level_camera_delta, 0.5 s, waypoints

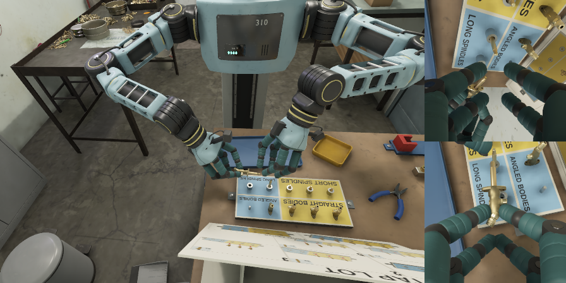R 24 506 352, 61 77 -18, -30 1 -95, 5, tips 19 -11 130, 19 11 130, -19 5 130, -19 -5 130. L 114 467 331, -41 86 -30, 26 -20 -94, 16, tips 19 16 131, 19 -16 131, -19 -15 131, -19 15 131. Base. Camera 567, -4 74 67, 100 6 0

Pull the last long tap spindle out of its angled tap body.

R543478540495500479495t500509497i501486493m500484492r500515492 L540482528574443579498t500500500i500501500m500500500r500500500 B500500500
